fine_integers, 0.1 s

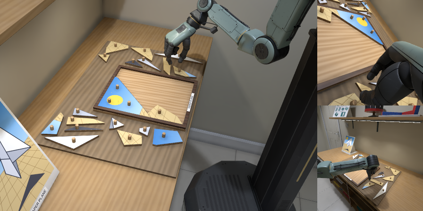R 396 -273 85, 1 0 -100, 95 32 1, 15, tips 19 33 149, 20 80 150, 8 52 90, -14 48 79. Base. Camera 625 994 895, -11 -76 -64, -99 7 8
39557,-27273,8544,18272,25459,171,1460,1913,3254,14898,2038,8021,15037,831,5227,8970,-1356,4838,7938,0,0,0

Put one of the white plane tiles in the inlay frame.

37820,-33458,8534,18634,25258,-6,1460,1927,3182,14899,2028,8002,15031,828,5233,8987,-1354,4838,7948,-7,0,-3
